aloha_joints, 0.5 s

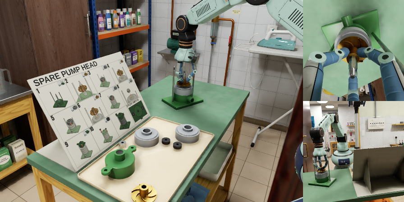R joints 19 42 69 3 61 -39, 567 -199 918, -1 1 -100, 95 31 -1, 17, tips 0 -17 146, 14 8 146, -15 7 146. Torso joints 258. Base. Camera 147 805 1296, 46 -78 -42, -86 -51 1
[0.331, 0.742, 1.209, 0.061, 1.061, -0.675, 0.12, 0.000, -0.017, 0.146, 0.014, 0.008, 0.146, -0.015, 0.007, 0.146, 0.258, 0.000, 0.000, 0.000]

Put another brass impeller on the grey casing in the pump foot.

[0.332, 0.731, 1.203, 0.060, 1.079, -0.701, 0.17, 0.000, -0.022, 0.146, 0.017, 0.010, 0.146, -0.019, 0.009, 0.146, 0.258, 0.000, 0.000, 0.000]
